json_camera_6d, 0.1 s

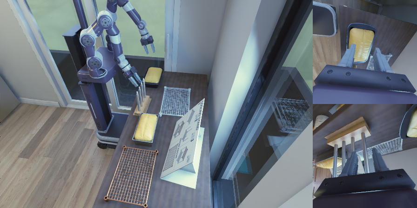R -138 -156 1382, 57 77 29, 50 -61 62, 40. L -48 -442 1550, 29 77 57, 94 -12 -32, 49. Base. Camera 1851, -2 -72 -69
{"right": {"position": [-0.138, -0.156, 1.382], "rotation": [-0.653, 0.202, 0.730, 0.503, -0.605, 0.617], "gripper": 0.040}, "left": {"position": [-0.048, -0.442, 1.550], "rotation": [0.177, -0.633, 0.754, 0.940, -0.118, -0.319], "gripper": 0.049}, "base": [0.000, 0.000, 0.000]}

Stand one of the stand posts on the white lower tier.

{"right": {"position": [-0.123, -0.137, 1.388], "rotation": [-0.652, 0.201, 0.731, 0.503, -0.606, 0.616], "gripper": 0.040}, "left": {"position": [-0.048, -0.442, 1.550], "rotation": [0.176, -0.633, 0.754, 0.941, -0.117, -0.319], "gripper": 0.049}, "base": [0.000, 0.000, 0.000]}
